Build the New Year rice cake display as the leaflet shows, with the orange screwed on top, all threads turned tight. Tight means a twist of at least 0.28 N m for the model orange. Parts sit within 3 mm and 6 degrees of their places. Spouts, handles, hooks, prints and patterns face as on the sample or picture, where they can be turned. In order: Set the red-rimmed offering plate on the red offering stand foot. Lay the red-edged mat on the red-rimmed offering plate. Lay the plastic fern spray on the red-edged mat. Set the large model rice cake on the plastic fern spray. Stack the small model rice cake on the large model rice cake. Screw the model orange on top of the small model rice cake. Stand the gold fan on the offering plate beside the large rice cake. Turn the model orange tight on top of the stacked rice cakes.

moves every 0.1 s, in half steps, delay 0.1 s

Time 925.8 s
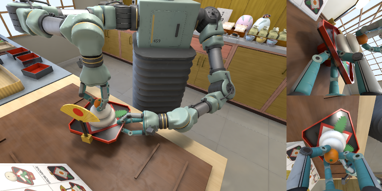C539 R463590346499600498594502533037t500482642i497522639m461495644e403531384 L482611337401512497488401500000t500511644i504496647m495496646e597598382

Rt497522487i499453480m564508465
Rt497522487
Rt497522486i498453479
Rt497522486
R510502512504496500500t497522486
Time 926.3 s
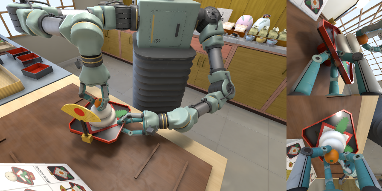C539 R463590346499600498593502537037t500484642i496523639m461495644e403531384 L482611338401512497488401500000t500511644i504496647m495496646e597598382

R510502512504506500500t497522486
R510502512504518500500t497522486
R511502510503526498500t497522486
R511502510503532498500t497522486
